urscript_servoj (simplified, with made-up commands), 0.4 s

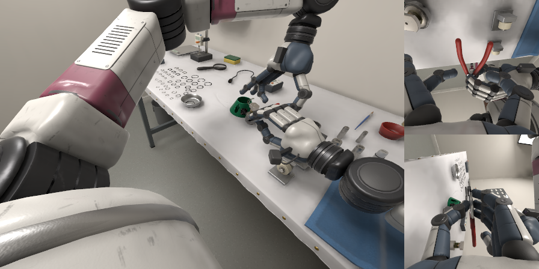R joints 106 13 85 100 -31 5 -66, 553 255 135, 11 99 -6, 0 6 100, 1, tips 0 -11 145, 23 8 146, 0 8 147, -23 7 146. L joints 139 40 71 78 126 104 -60, 607 259 149, -30 -12 -95, -10 -98 16, 50, tips 0 35 131, 23 -103 129, 0 -33 132, -23 -102 129. Torso joints 96. Camera 228 67 386, 45 60 -66, 80 -60 0
right: servoj([1.8479, 0.2283, 1.4785, 1.7511, -0.5419, 0.0834, -1.1513])
right: rq_move(253)
right: set_thumb([0.000, -0.011, 0.145])
right: set_index([0.023, 0.008, 0.146])
right: set_middle([0.000, 0.008, 0.147])
right: set_ring([-0.023, 0.007, 0.146])
left: servoj([2.4218, 0.7050, 1.2429, 1.3543, 2.1960, 1.8116, -1.0523])
left: rq_move(154)
left: set_thumb([0.000, 0.035, 0.131])
left: set_index([0.023, -0.103, 0.129])
left: set_middle([0.000, -0.033, 0.132])
left: set_ring([-0.023, -0.102, 0.129])
set_torso([0.096])

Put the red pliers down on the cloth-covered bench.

right: rq_move(255)
right: set_thumb([0.000, 0.000, 0.140])
right: set_index([0.023, 0.004, 0.145])
right: set_middle([0.000, 0.002, 0.144])
right: set_ring([-0.023, 0.003, 0.145])
left: servoj([2.4052, 0.7229, 1.2347, 1.4046, 2.1831, 1.7743, -1.0331])
left: rq_move(155)
left: set_thumb([0.000, 0.034, 0.130])
